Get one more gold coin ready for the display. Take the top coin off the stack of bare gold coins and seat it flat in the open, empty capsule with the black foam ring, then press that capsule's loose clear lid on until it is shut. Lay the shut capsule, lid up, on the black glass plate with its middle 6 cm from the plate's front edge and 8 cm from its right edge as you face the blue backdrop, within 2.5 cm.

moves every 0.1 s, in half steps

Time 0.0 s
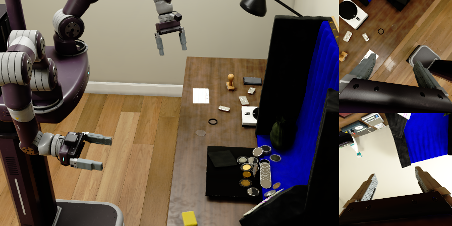C536 R457744524599507485516490598094e399671527 L505755701519590461410500457094e452652704

R498498500 L498498500
R498502500 L498502500
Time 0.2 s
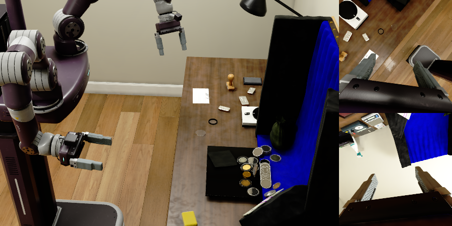C536 R457744524599508485516490598094e399671527 L505755701519590461410500457094e452652704

R498510500e500512500 L498510500e500512500
R498522502e500524500 L498522500e500524500
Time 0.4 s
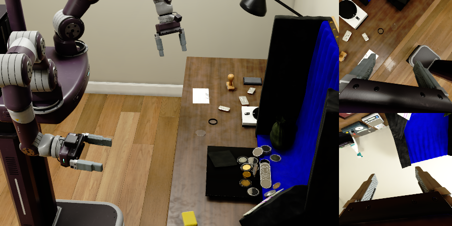C536 R457745524599508485516490598094e399672527 L505757701519590461410500457094e452653704

R498534502e500534502 L498534500e500536500
R498542500e500544498 L500542502e502542502
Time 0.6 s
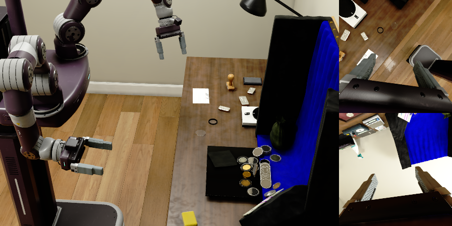C536 R457750524599508485516490598094e399676527 L505761701519590461410500457094e452656704

R498548500e501552494 L500550502e504546501
R500548500e501550496 L498548500e502546502
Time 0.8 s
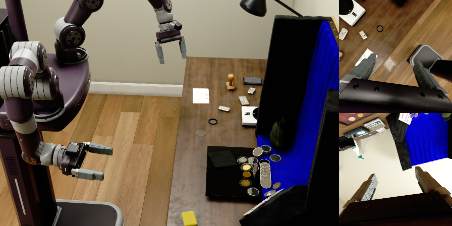C536 R457755524599507485516490598094e399681526 L505767701519590461410500457094e452662704

R500546500e502548500 L498546500e500544500
R498542500e500544500 L498542500e500544500
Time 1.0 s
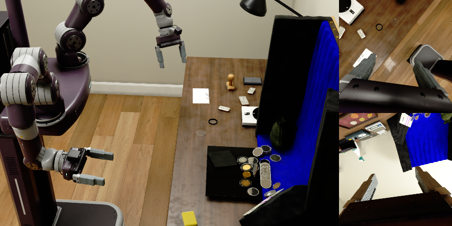C536 R457760524599507485516490598094e399687526 L505772701519590461410500457094e453666704

R498542500e500542500 L498540500e500542500
R498538502e500540502 L498538500e498540500
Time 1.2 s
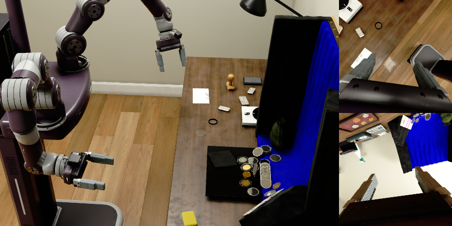C536 R457765524599508485516490598094e399691526 L505776701519590461410500457094e453671704

R498538502e500540500 L498540500e500542500
R498540500e500542500 L498540500e500542500
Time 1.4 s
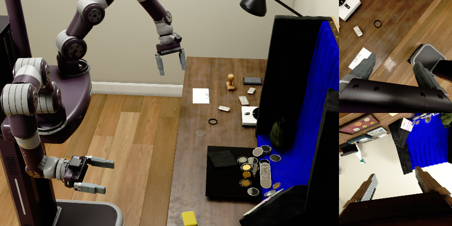C536 R457769524599508485516490598094e399695526 L505781701519590461410500457094e453675704

R498540500e498540502 L498538500e498540500
R498538500e500540502 L498538500e498540500
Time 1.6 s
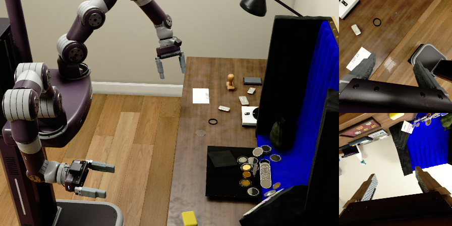C536 R457773524599508485516490598094e399700526 L505785701519590461410500457094e453680704

R498538500e500540500 L498538500e500542500
R498540500e500542500 L500540500e500542500
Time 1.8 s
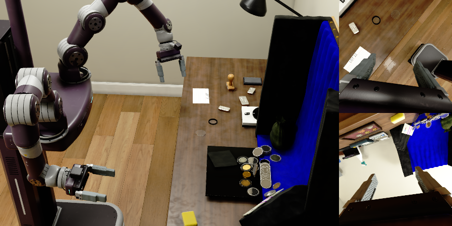C536 R457777524599508485516490598094e399704526 L505788701519590461410500457094e452684704

R498540500e500542500 L500540500e500542500
R498540500e500542500 L498540502e500542500
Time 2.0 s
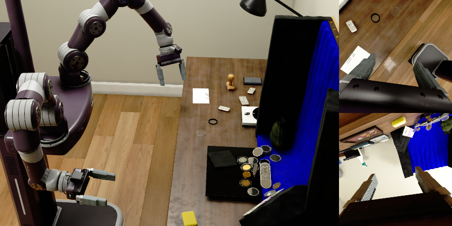C536 R457782524599508485516490598094e399709526 L505794701519590461410500457094e453689704

R498540502e500542500 L498540502e500542500
R498536502e500538502 L498538500e498540498
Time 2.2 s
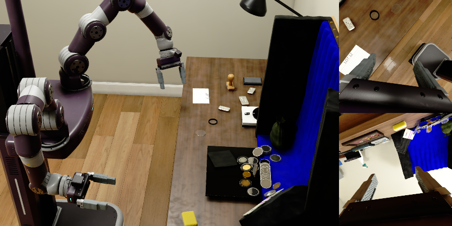C536 R457787524599508485516490598094e399713526 L505798701519590461410500457094e452693704

R500528500e500528508 L498528500e493536497
R500516500e501516506 L498516500e495522497
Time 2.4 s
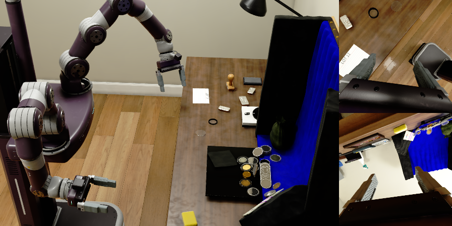C536 R457790524599508485516490598094e399716527 L505801701519590461410500457094e452697704

R498504500
hold
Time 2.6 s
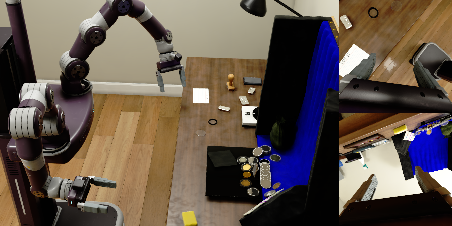C536 R457790524599508485516490598094e399717527 L505801701519590461410500457094e452698703

hold
hold
R514500512491488504500
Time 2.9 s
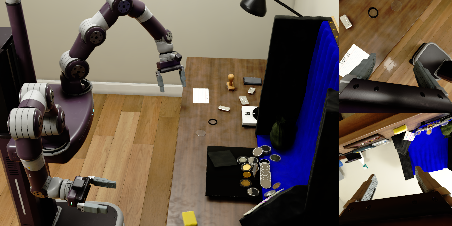C536 R457790524599508485516490598094e399717527 L505801701519590461410500457094e452698704

R533502524481476510500
R549504534474466513500
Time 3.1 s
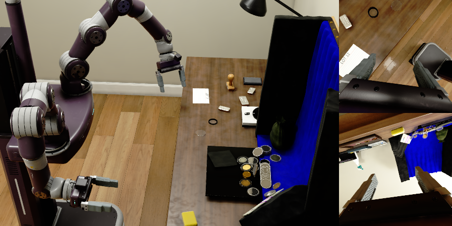C536 R460790526599510492508497600094e402716528 L505801701519590461410500457094e452698704

R558504538466460516500
R565506545459452518500
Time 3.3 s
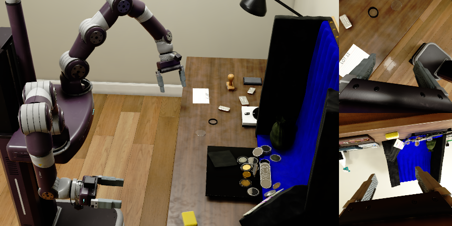C536 R467791530599515505493509599094e408713530 L505801701519590461410500457094e452698704

R570506548452446517500
R570508550448442516500
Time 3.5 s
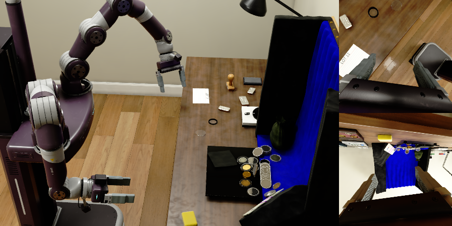C536 R475791536595523521473525593094e415710534 L505801701519590461410500457094e452698703

R570508548445442512496
R570508546443442511500
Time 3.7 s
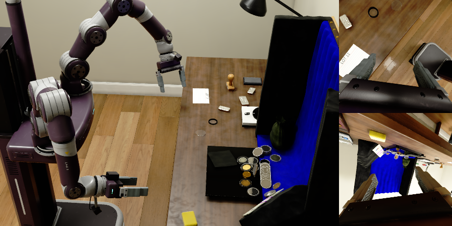C536 R482792541588533535453540579092e421707538 L505801701519590461410500457094e452698703

R569510544442442507486
R569510542442442503500
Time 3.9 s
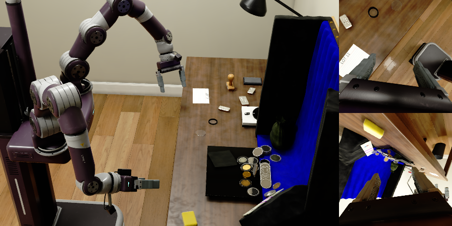C536 R490794546578544545437553557078e427706542 L505801701519590461410500457094e452698703

R569510540441442501488 L498498500
R570510538440444497500
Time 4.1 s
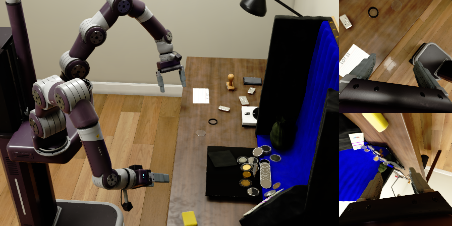C536 R498795550567554550428563530066e433705547 L505801701519590461410500457094e452698703

R570508536440444493489
R572510535439444489500
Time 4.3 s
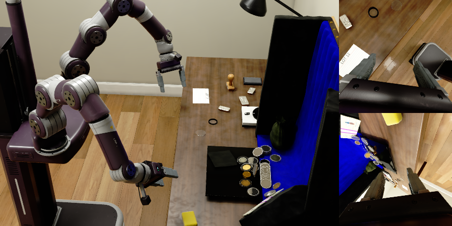C536 R505796555558563551426568500055e438705551 L505801701519590461410500457094e452698703

R574510535441446487488
R575510533442448484500
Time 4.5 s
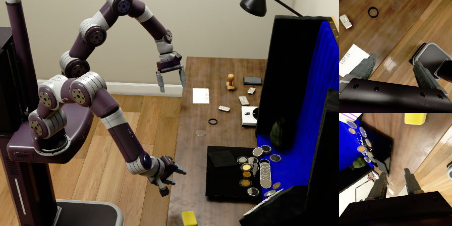C536 R513798559551571547433568470043e443705556 L505801701519590461410500457094e452698703

R575510533444450482489
R575510533445450480500
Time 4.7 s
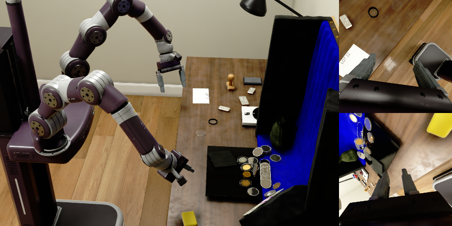C536 R522799562548577541445563445032e448707560 L505801701519590461410500457094e452698703

R577510532447452477488
R579510532449454475500
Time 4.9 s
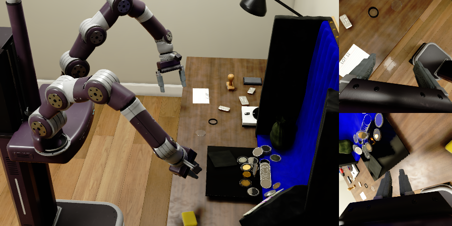C536 R530800566547581535462554425020e452709564 L505801701519590461410500457094e452698703

R579512532450456475489
R579512532454458474500
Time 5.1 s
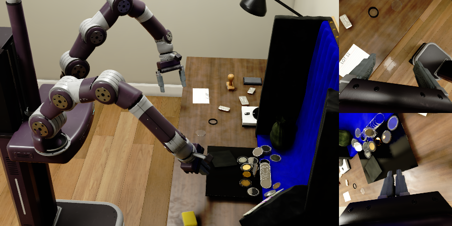C536 R538802570549582528480542412009e456712568 L505801702519590461410500457094e452698703

R579512532456462474500
R577514530460466473500
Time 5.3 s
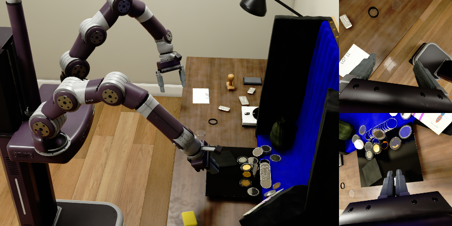C536 R547804574553582523497529404009e460716572 L505801702519590461410500457094e451698703

R571514529467470474500
R562512525471474477500
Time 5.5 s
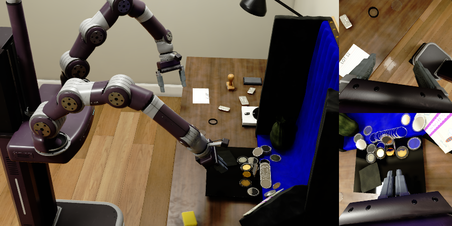C536 R555805577558579519510516402009e463721575 L505801702519590461410500457094e451698703

R553510521476480480503
R539508515483486485503
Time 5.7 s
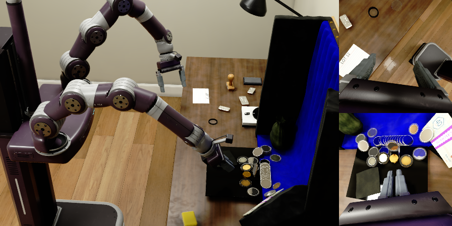C536 R560807580562577517519506402012e466725577 L505801702519590461410500457094e451698704

R529508511490490488495
R515504505495494493500
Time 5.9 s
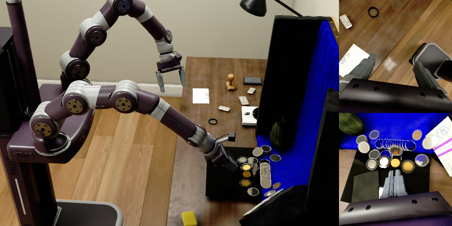C536 R564808581564575516523501403004e467728578 L505801702519590461410500457094e451698704

R504500501
hold
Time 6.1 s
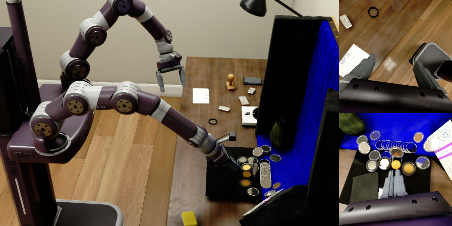C536 R565808582565574516524500403004e467729578 L505801702519590461410500457094e451698704

hold
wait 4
R495496497
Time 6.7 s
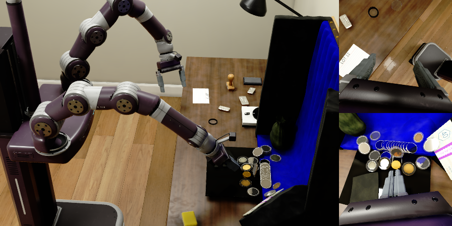C536 R565808582565574516524500403004e467729578 L505801702519590461410500457094e451698704

hold
R496498499
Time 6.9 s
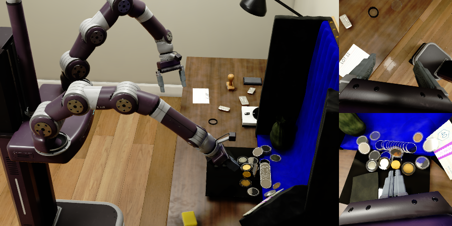C536 R564808581565574516524500403004e467728578 L505801702519590461410500457094e451698704

hold
hold
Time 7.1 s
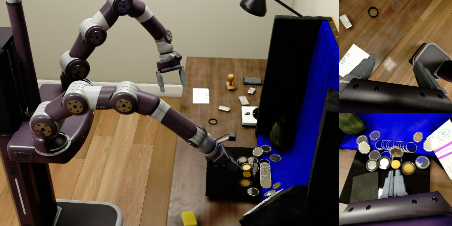C536 R564808581565574516524500403004e467728578 L505801702519590461410500457094e451698704

R517506505
R538516509
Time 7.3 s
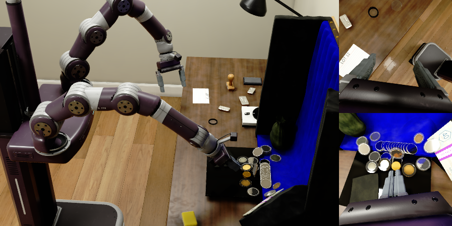C536 R567809582565574516524500403004e468730578 L505801702519590461410500457094e451698704

R549522511
R551520511
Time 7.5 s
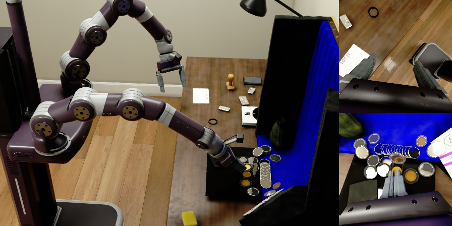C536 R571811583565575516524500403004e472736579 L505801702519590461410500457094e451698703

R540514509
R525510505
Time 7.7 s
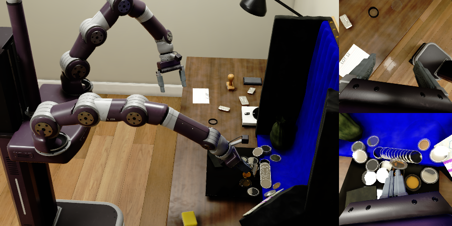C536 R576813584564575516524500403004e474742579 L505801702519590461410500457094e451698703

R513504504
hold
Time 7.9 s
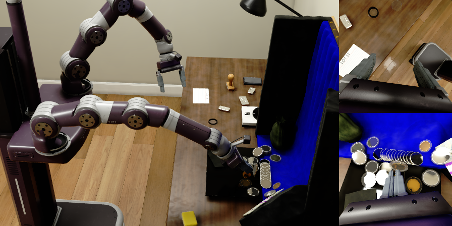C536 R577814585565575516524500403004e475746580 L505801702519590461410500457094e451698704

hold
hold
hold
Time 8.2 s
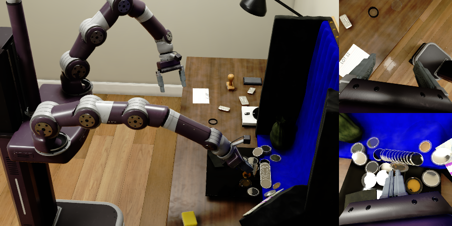C536 R578814585565574516524500403004e475746580 L505801702519590461410500457094e451698704

R496500499
R495502497
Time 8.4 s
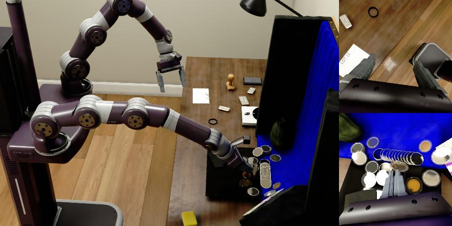C536 R577814585565574516524500403004e475746580 L505801702519590461410500457094e451698704

R498504498500500498500
R498504498
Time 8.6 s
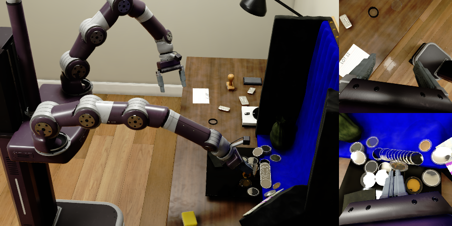C536 R578815585565574516524500403004e475746580 L505801702519590461410500457094e451698704

R498502500
R498502498
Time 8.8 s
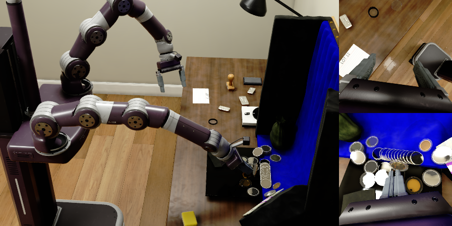C536 R578815585565574516524500403004e475746580 L505801702519590461410500457094e451698704

R498504498
R498504498
